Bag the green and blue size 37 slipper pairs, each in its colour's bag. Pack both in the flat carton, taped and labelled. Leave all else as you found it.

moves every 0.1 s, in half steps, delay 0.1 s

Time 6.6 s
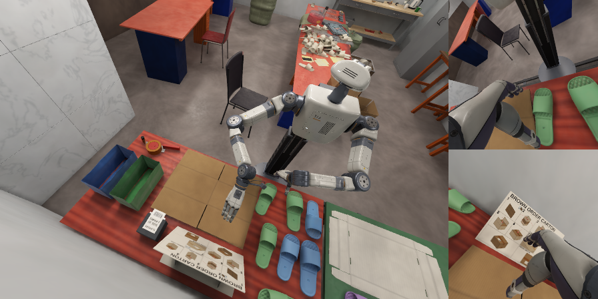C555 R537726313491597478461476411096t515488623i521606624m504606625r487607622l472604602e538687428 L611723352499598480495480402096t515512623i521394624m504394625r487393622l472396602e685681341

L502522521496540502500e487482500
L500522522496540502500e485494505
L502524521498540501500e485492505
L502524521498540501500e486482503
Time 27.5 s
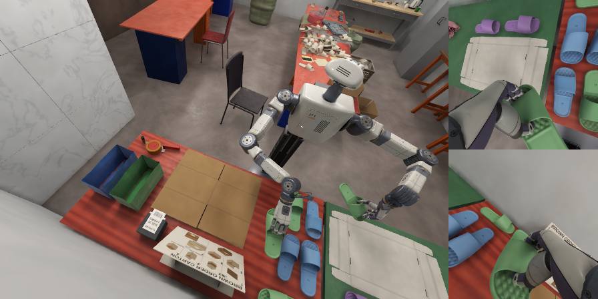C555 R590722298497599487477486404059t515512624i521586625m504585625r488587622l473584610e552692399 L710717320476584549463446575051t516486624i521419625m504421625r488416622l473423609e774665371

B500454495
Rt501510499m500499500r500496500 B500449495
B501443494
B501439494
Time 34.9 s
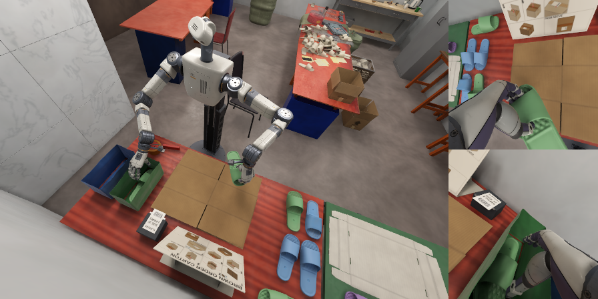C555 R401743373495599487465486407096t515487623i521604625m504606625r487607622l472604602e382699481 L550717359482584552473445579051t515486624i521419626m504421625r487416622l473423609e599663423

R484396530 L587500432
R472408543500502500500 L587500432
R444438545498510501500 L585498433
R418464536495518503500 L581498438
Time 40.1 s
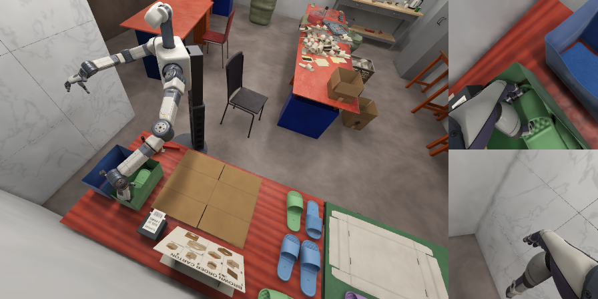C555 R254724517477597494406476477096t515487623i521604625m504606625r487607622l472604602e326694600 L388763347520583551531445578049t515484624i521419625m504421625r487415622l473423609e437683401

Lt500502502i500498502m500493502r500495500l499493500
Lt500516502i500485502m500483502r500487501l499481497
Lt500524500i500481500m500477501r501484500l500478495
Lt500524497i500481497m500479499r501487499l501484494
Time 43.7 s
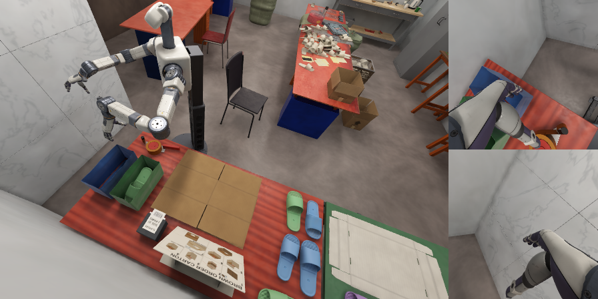C555 R254724517477597494406476477096t515487623i521604625m504606625r487607622l472604602e326694600 L350724435525593527568463563096t515512623i521394624m504393626r487393622l472397603e427677401

L440508604496518506500
L441510605496518504500
L439510606494518505500
L439510606494518505500
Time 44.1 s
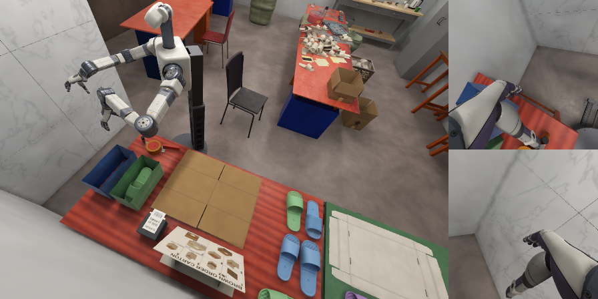C555 R254724517477597494406476477096t515487623i521604625m504606625r487607622l472604602e326694600 L338726456525595521577468555096t515512623i521394624m504393626r487393622l472397603e408682409

L439510606495516507500e409514561
L441510605495516507500e412508566
L442510604495518507500e417506570
L445510601496518504500
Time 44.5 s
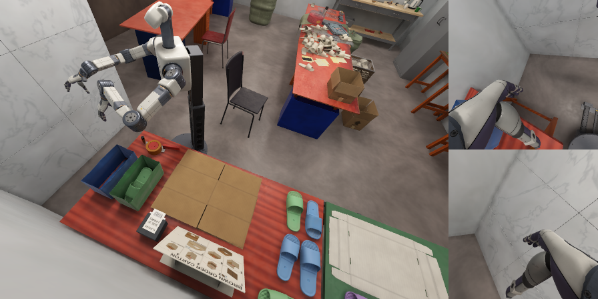C555 R254724517477597494406476477096t515487623i521604625m504606625r487607622l472604602e326694600 L326728476523596514584473547096t515512623i521394624m504393626r487393622l472397603e390685422

L463506565497512504500
L485502528
hold
hold
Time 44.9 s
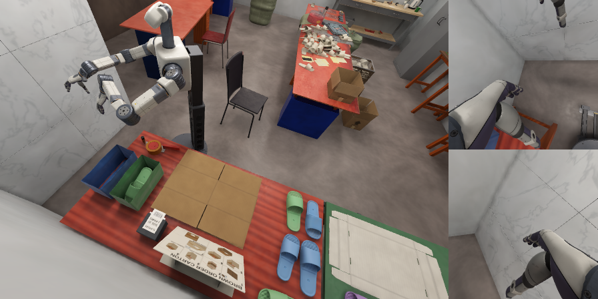C555 R254724518477597494406476477096t515487623i521604625m504606625r487607622l472604602e326694600 L319729488522597510588475541096t515512623i521394624m504393626r487393622l472397603e384685428

hold
hold
hold
B499501501
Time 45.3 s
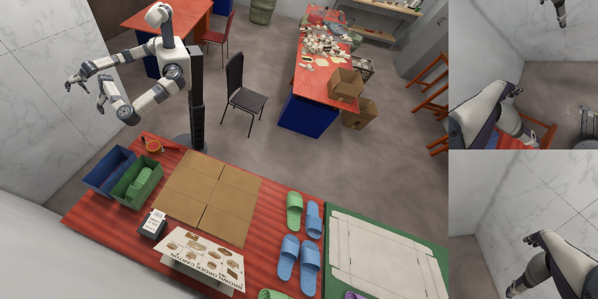C555 R254724517477597494406476477096t515487623i521604625m504606625r487607622l472604602e326694600 L320729487522597511588476541096t515512623i521394624m504393626r487393622l472397603e384685428

B496504502
B493507504
B490510506
B487512508
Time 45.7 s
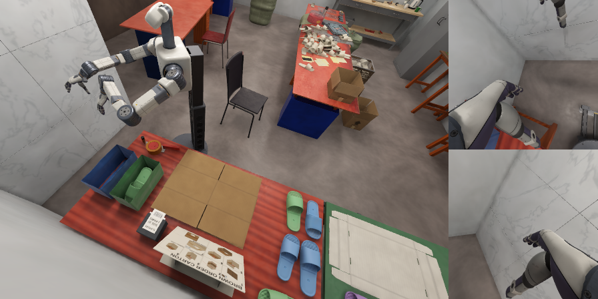C555 R256724515477597494406476476096t515487623i521604625m504606625r487607622l472604602e328694598 L322729485522597511587475542096t515512623i521394624m504393626r487393622l472397603e388685426

B484515509
B481518511
B478521513
B476523515
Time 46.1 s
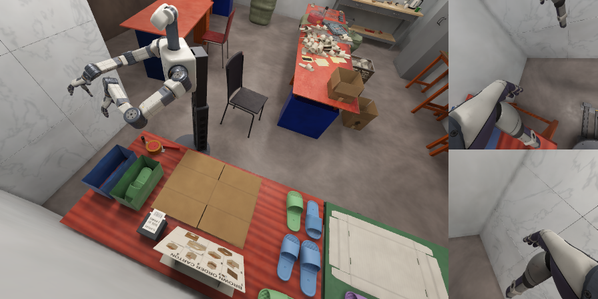C555 R266724507477597493407476473096t515487623i521604625m504606625r487607622l472604602e336694591 L332729479522597511586475544096t515512623i521394624m504393626r487393622l472397603e401685421

B473527516
B471530517
B469533518
B467535520
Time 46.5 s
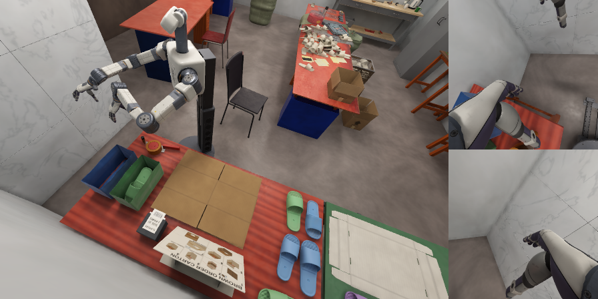C555 R282724492477597492408476469096t515487623i521604625m504606625r487607622l472604602e349694579 L350729468521597512584475548096t515512623i521394624m504393626r487393622l472397603e422685412

B465538522
B463542523
B461545524
B461547525
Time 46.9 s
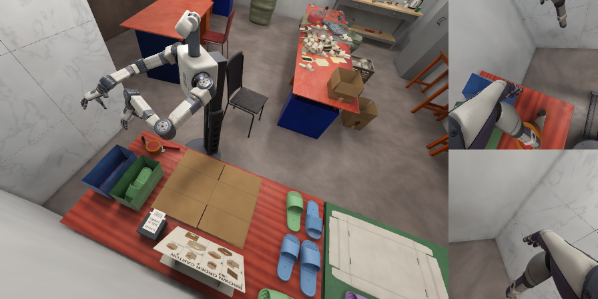C555 R305724473478597491410476463096t515487623i521604625m504606625r487607622l472604602e367694563 L375729453520597514581475553096t515512623i521394624m504393626r487393622l472397603e451685402

B460550527
B459554528
B458557528
B459558528
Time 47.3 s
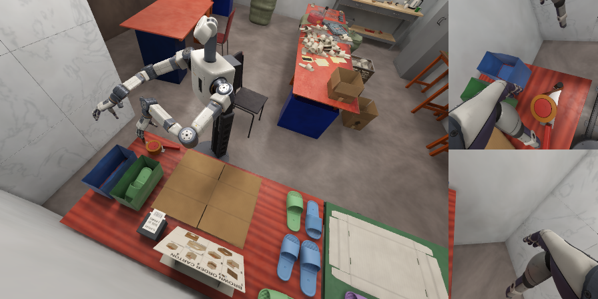C555 R334724450479597489413476456096t515487623i521604625m504606625r487607622l472604602e390694544 L405729435519597515577475559096t515512623i521394624m504393626r487393622l472397603e486685390

B458561530
B459563530
B459567531
B460569531
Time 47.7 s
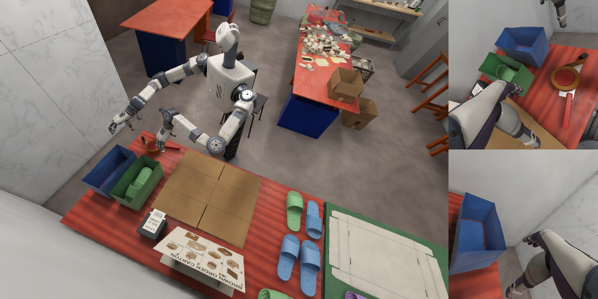C555 R369724425480597488417476449096t515487623i521604625m504606625r487607622l472604602e416694522 L441729416518597517571476566096t515512623i521394624m504393626r487393622l472397603e525685377

B461570532
B462571532
B464571532
B465573532
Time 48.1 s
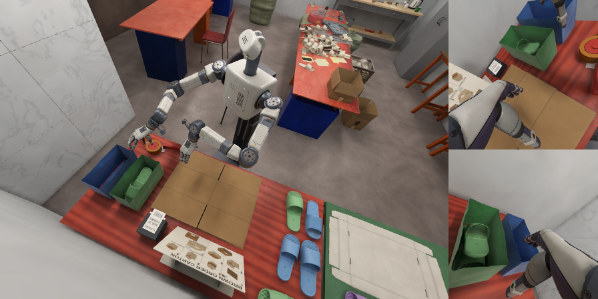C555 R408724398481597486422476442096t515487623i521604625m504606625r487607622l472604602e446694499 L480729395516597518565476572096t515512623i521394624m504393626r487393622l472397603e567685364

B467574532
B469574532
B472573531
B473574531
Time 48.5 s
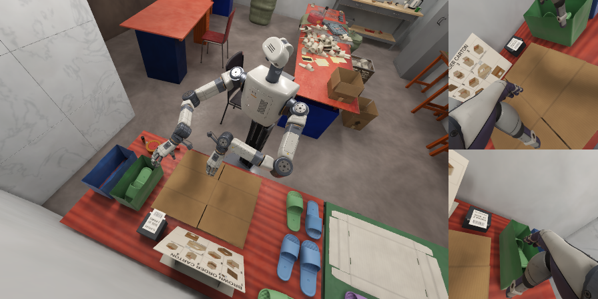C555 R448724372482597484428476435096t515487623i521604625m504606625r487607622l472604602e476694476 L520729376514597520558476577096t515512623i521394624m504393626r487393622l472397603e610685352

B475572530
B477572530
B480570529
B482569529
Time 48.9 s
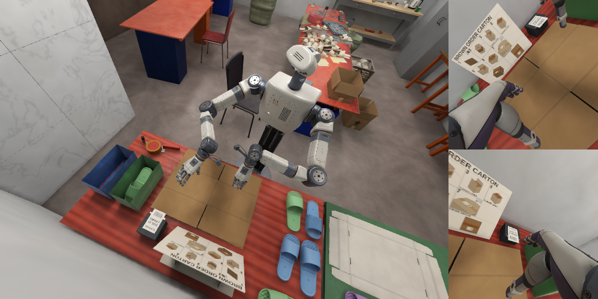C555 R486724348483597483434476429096t515487623i521604625m504606625r487607622l472604602e506694454 L558729358513597521551476582096t515512623i521394624m504393626r487393622l472397603e649685342

B483567528
B485565527
B487562525
B489559524
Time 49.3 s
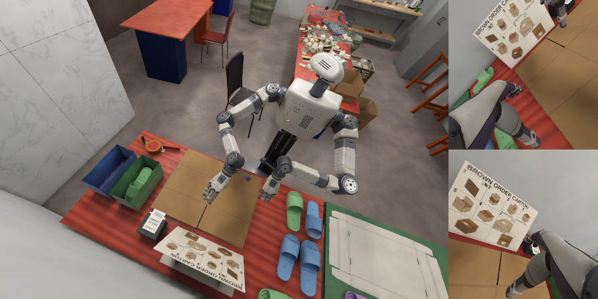C555 R523724327485597481439476424096t515487623i521604625m504606625r487607622l472604602e533694434 L593729343511597522545476586096t515512623i521394624m504393626r487393622l472397603e684685334

B491556524
B492553523
B493550521
B495546519
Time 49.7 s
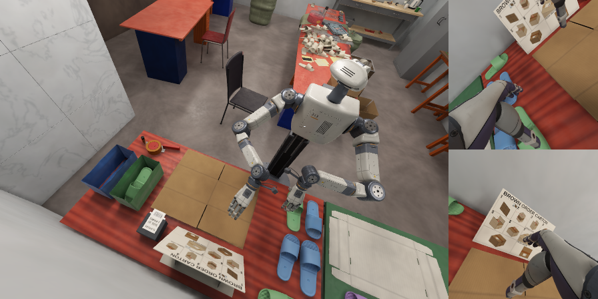C555 R553724310486597481445476420096t515487623i521604625m504606625r487607622l472604602e555694418 L623729331509597523539475589096t515512623i521394624m504393626r487393622l472397603e713685328

B496543518
B496540516
B497536515
B498532513
